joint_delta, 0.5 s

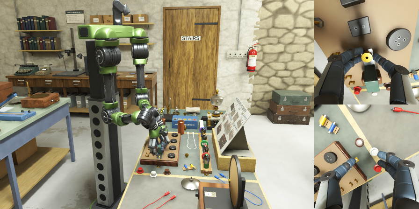R joints 26 -7 116 41 -103 87, 431 -310 146, 17 -7 -98, -26 -96 2, 51, tips 0 -35 146, 12 33 146, -12 33 146. L joints -54 -1 96 -31 -70 -126, 369 -92 64, -1 0 -100, 100 -8 -1, 22, tips 0 22 144, 12 -16 146, -12 -18 147. Torso joints 729. Base. Camera 883 -1482 801, -35 89 -29, 93 36 -1

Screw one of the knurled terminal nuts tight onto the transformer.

R500500500500500500501t500500500i500499500m500499500 L477562431410280817478t500468483i500526488m500529487 B500500500
